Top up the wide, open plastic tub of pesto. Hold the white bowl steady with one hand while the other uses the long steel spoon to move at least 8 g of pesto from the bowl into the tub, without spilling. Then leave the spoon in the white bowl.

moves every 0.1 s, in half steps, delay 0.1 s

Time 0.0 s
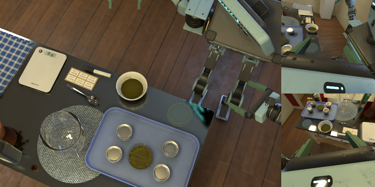C567 R476779468496560420400491497110e507805551 L585781369433539563568498573110e671816354

hold
R499500499
R497502497500502500494
R493510487501510499500
R487518477503518497479
R479528462503528494500
R470538449505540493474
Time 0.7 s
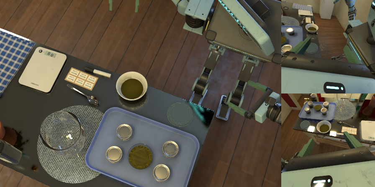C567 R474782464490561422401492507084e508803552 L585781369433539563568498573110e671816354

R463548436506550492500
R461552430505554490476
R459554429505556490500
R459556429506558492500e477432448
R461554430506556492500e449458430
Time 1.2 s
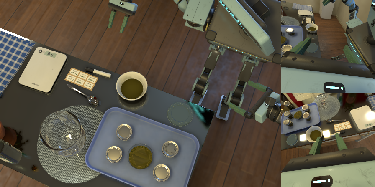C567 R464795446461568438415499552046e507788545 L585781369433539563568498573110e671815354

R463550433503554492500e427490415
R464546440505550493500e423508410
R470538452503542494500e439512418
R476532459502536496500e458504430
R479530465502532496500e477480437
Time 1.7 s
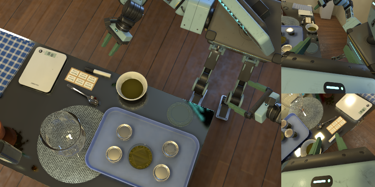C567 R454807430443574463447501585046e490787522 L585781369433539563568498573110e671816354

R478532461503534494500
R476536456503538494500
R477540454503540494500
R474544448502544493500
R470548441500548492500
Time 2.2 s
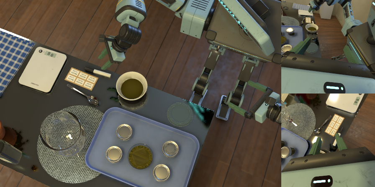C567 R448817419438578487480500598046e490772499 L585781369433539563568498573110e671815354

R469552436500552492500
R469554434499556490500
R469552434498556491500e506530359
R472548436497552494500e500556375
R478542449497542494500e497564399
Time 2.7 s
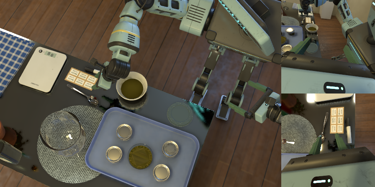C567 R440830401446583516530501595046e492775461 L585781369433539563568498573110e671816354

R483532464499530496500e498558423
R488518478500520497500e502542452
R495508488499510499500e500524476
R499504496500504500500
hold
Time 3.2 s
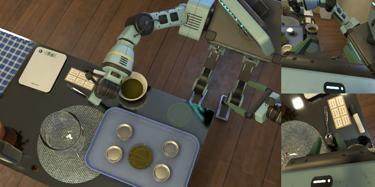C567 R437836393454585526550500587046e492785449 L585781369433539563568498573110e671816354

hold
hold
R494504503
R487510507500500500496e490514507
R475522514500502500500
R462534524500506500495
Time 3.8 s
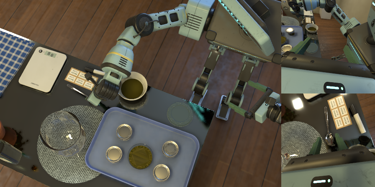C567 R435838394454585527550500586042e491788450 L586781369433539563568498573110e671815354

R455544531500506500500
R453544529500506500495
R456544526500506500500
R461542525500504500497
R472538517
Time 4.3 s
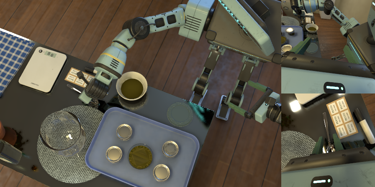C567 R423849401456585530555500583029e487795450 L585781369433539563568498573110e671816354

R485532511
R494522505
R497512503
R499508501500502500500
hold
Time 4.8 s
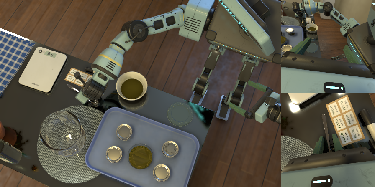C567 R420855403456585529555500583029e487798450 L586781369433539563568498573110e671815354

hold
R499506501
R499504501500500500471
hold
R499504501
hold
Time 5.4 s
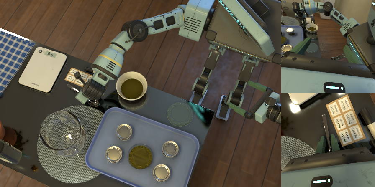C567 R420855403455585529556501583008e487798450 L585781369433539563568498573110e671816354

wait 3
R499502501
R499496501
R499484501
R500466500
R501450499500498500500
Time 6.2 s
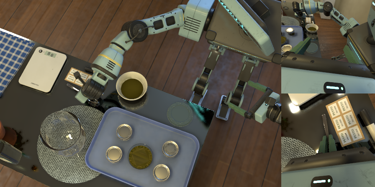C567 R420853404456585530556500583007e487796450 L585781369433539563568498573110e671816354

R503438497500496500500
R510432496500488500500
R519432494501476501500e498460540
R531436493501460504500
R543444491500446506500
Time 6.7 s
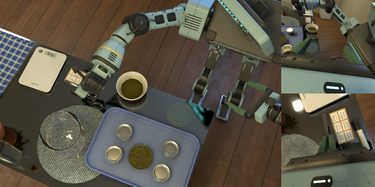C567 R423836403451584524544500590007e487786459 L585781369433539563568498573110e671816354

R554450488501434507500
R560456486501428507500
R563464483500426506500e485500590
R566474483500424506500
R569482483497424506500
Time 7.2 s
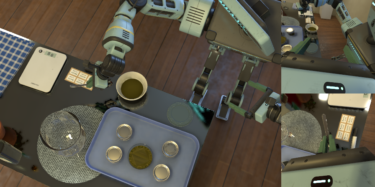C567 R438824399441580488481501598007e484782483 L586781369433539563568498573110e671816354

R570486485497424506500
R570488485494424505500 L499502501
R573490485494424505500 L493504501500498500496
R574494486493424504500 L480512505500496500500
R576494488491424502500 L466520510499494499485
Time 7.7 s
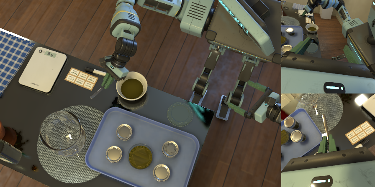C567 R457820395459575448421500561007e480793501 L584782369433539563567498574106e670816354

R574496489493426501500 L447530513499490499500
R575496491493426501500 L431538520499488499486
R577498492492424500500 L420546522499486499500
R577500495492424497500 L414548525497484500487
R575502496493424495500 L413550523497484500500
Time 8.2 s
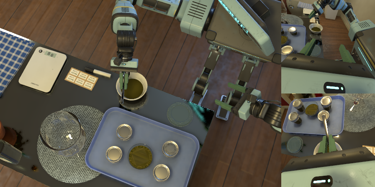C567 R478819392504569428400500495007e479802506 L567791374427541555559498580072e663820354

R577504498493424495500 L414550525499484499487
R576504501493424495500e494494467 L413550523499482499500
R576504503493426493500 L413550523499482499487
R573504506495428491500 L417546522499484499500
R566504504495432494500 L426542519497486500496
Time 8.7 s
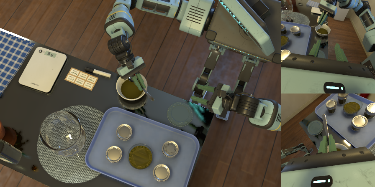C567 R499820393553564444427501431007e478799497 L543805381421543543547499588040e651822357

R552504504496444496500 L443532514499488501500
R539502505496460496500 L458524511500492500500
R522500504497476497500 L476514506500494500500
R510500502499488499500 L490506504
L499502501
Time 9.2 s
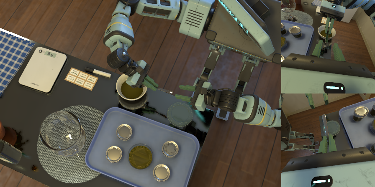C567 R510820394573560467460500408007e478796487 L531812384417544536540500592036e645823359

hold
R500500500
hold
L500500500
L496504501
L490510504500500500495
L480522508500500503500
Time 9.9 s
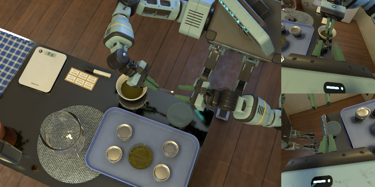C567 R511820394573560468460500408007e478796487 L531813385417543536540500592035e644824359

L473530512501498504500
L468530513
L470522511
L478514509
L488506505501500501469
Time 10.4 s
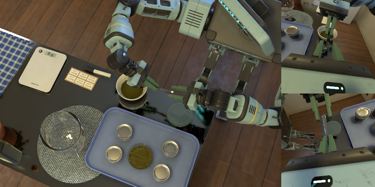C567 R510820394573560468460500408007e478796487 L523819388416542535539500592031e639827362

hold
hold
L500500500
hold
hold
R500502500501500501522
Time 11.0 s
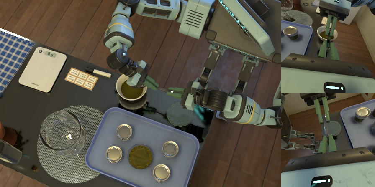C567 R510820394573560468460500408007e478796487 L523820388416541536539500592012e639828362

hold
R500500500
hold
R500498500
R499496501
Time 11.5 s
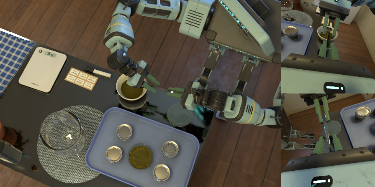C567 R510820394573560468460500408029e478796487 L523820388416541535539500592012e639828362

R490490504
R480482508
R471474513500500500506
R462466518
R456470524496498501507
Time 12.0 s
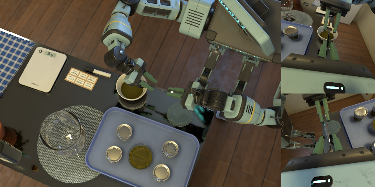C567 R506816396573560468460500408035e479795489 L523820388416541536539500592012e639828362

R456484532493496504500
R457504542491496508500
R460522551485494511500 L500500503499498499500
R462538556482492513503 L497500508497496497500
R462544559482492513500 L489500515497492494500
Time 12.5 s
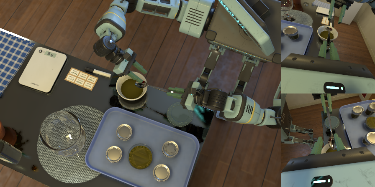C567 R494816407570562465464488407041e478802499 L523820389416542534538500592012e639826362

R463546558482492513500 L486500523498488491500
R465546556482492513500 L483502529496484490500
R468540551484494512503 L484502530498484489500
R476532541487496509500 L488500525498486489500
R483520526491496508500 L491500517498492491500
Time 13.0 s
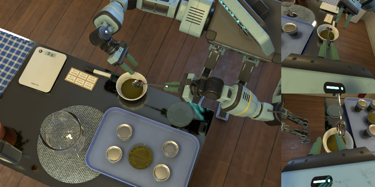C567 R485828422565564459472470409044e479816513 L519820395417550523526500596012e634818364

R491510514 L495500510499496496500
R497504506499498501500 L498500504500498500500
R499502501
hold
R500500500
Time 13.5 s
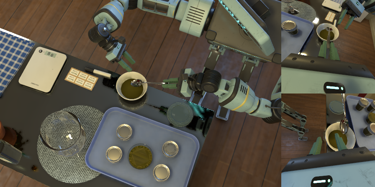C567 R483830425564564458475466409044e480817514 L518820397418553520523500597012e632816365

hold
R501502499
R503508497
R509520495500500500493
R515534492
R519542491500500500493
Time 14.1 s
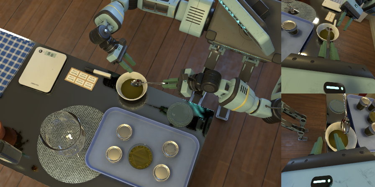C567 R485834423564564458475466409037e480818515 L518820397417553520523500597012e633817365

R519544491
R516540491500500500497
R512534492
R509522495
R504512499
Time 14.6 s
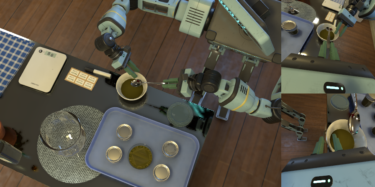C567 R488844421564564458475466409029e480820515 L518820397417553520523500597012e632817365

R501506499500502500471
hold
hold
hold
hold
L499502501500500497500
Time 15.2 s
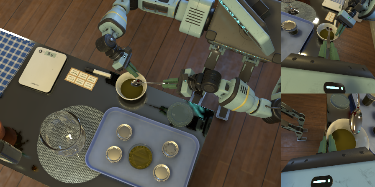C567 R489845421564564458475466410007e480820516 L518820397417553520523500597012e633817365

L496506501499500493500
L491510502496498487500
L488516505495498483500
L487518507495500480500
L487526504495500483500
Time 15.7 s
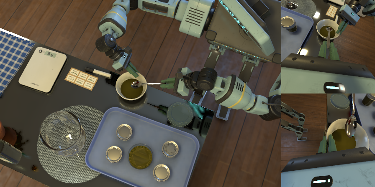C567 R489845421564564458475466410007e480820516 L515824398425564518523500597012e627812368

R500500500500500500500 L489534502498500489500
L489538502
L489536502
L486530502501498507500
L483530502503498519500
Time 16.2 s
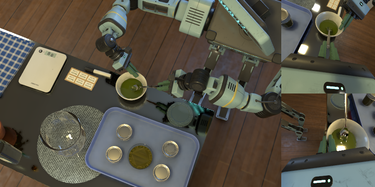C567 R489845421564564458475466409007e480820516 L512833399427567517522500597012e624816370

L481528503506500527500
L481522503508500533500
L487518504510500540500
L499514501511500547500
L506508497512500551500
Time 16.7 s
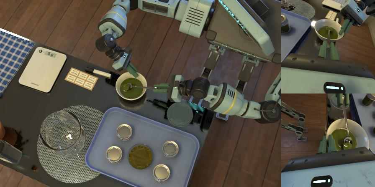C567 R489845421564564458475466409007e480820516 L508839400410537521522500598012e631834368

L509500498513502556500
L510486499512502549500
L509468498507500534500
L506462497505498523500
L503468500505500514500
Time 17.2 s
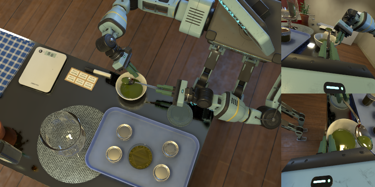C567 R489845421564564458475466409007e480820516 L511834399403500522522500597012e637854371

L500478500502500509500
hold
L500498500
hold
hold
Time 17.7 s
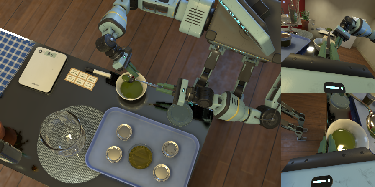C567 R489845421564564458475466410007e480820516 L511831399403496522522500597012e637854372

hold
hold
hold
hold
hold
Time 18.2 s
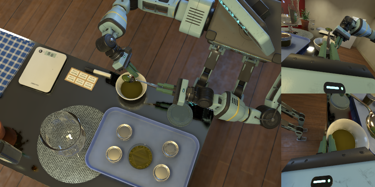C567 R489845421564564458475466410007e480820516 L511831399403496522522500597012e637854372

L503500497e503490492
L506498492500500497500e508490490
L514492479499496496500e512494489
L520488465499492496500
L525490444500488494500
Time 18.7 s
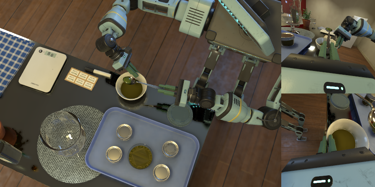C567 R489845421564564458475466410007e480821516 L514830395402499519519500598012e640853369

L526490428500486494500
L522494415499484496500
L518496407499482499500e529486481
L517500403500482500500
L517500403500482500500
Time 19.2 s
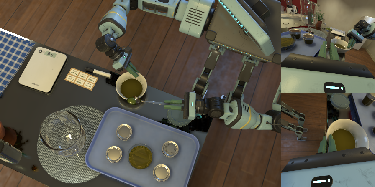C567 R489845421564564458475466410007e480821516 L520828372400502504504499600012e648850364

L516500402500482500500
L514500403501482499500
L513500407506482497500
L512498413513482496500e506482492
L512498424530484494500
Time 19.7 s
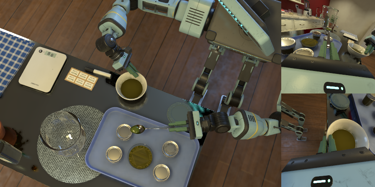C567 R489845421564564458475466410007e480821516 L523828346401505488488494599012e652846361

L508500438547486492500
L503498459561484493500
L500496479570482493500e473500509
L494496497572478496500
L492490510572476499500
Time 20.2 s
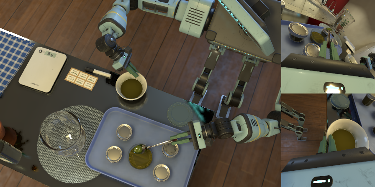C567 R489845421564564458475466410007e480821516 L524828336404521480471444577012e646845363

L489490515574474500500
L488488511574472500500
L487488507572472502500
L489486502569474502500
L492488500559478500500
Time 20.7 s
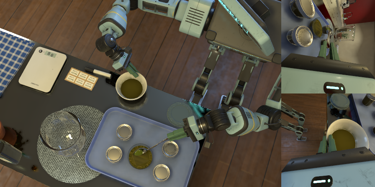C567 R489845421564564458475466410007e480821516 L521825338410537476459410516012e634844368

L493490498548482499500
L494494497531488501500
L496498498514494501500
hold
L500498500
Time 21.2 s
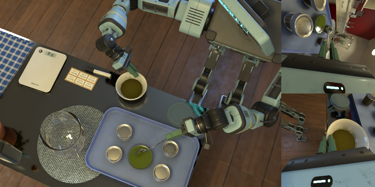C567 R489845421564564458475466410007e480821516 L520823338413543477459410489012e630841370

hold
hold
hold
hold
L501500501497502500500
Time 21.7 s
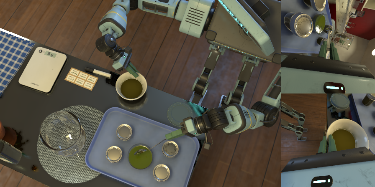C567 R489845421564564458475466410007e480821516 L520823338413543477458410489012e630841370

L501502501492504500500
L503506503477508502500
L506508503463514501500
L510510502446520500500e536516483
L510510499436524501500
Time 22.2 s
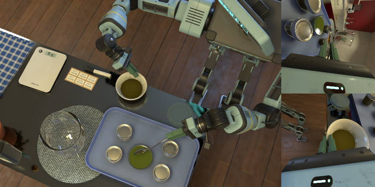C567 R489845421564564458475466410007e480821516 L521825339410536476459411518012e635844368

L512514495432526500500
L510512493431526498500
L509510489431526501500
L508508488431526501500
L507506493429522503500
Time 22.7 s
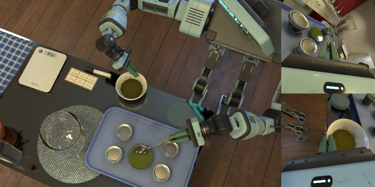C567 R489845421564564458475466410007e480821516 L524828336404521480471443577012e646846363

L504502504430520504500e532488484
L499502525432518505500
L498500542440516506500
L494500562456516502500
L492496575473520497500e508478490
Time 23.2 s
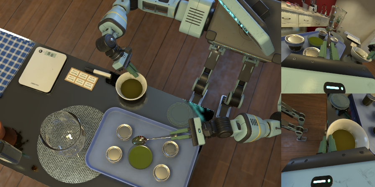C567 R489845421564565458475466410007e480821516 L524828345401508488487494599012e652845361

L490492587486524491500
L490492590495524486500
L489492594499524484500
L489492594499524484500
L487490596499524482500e473454500
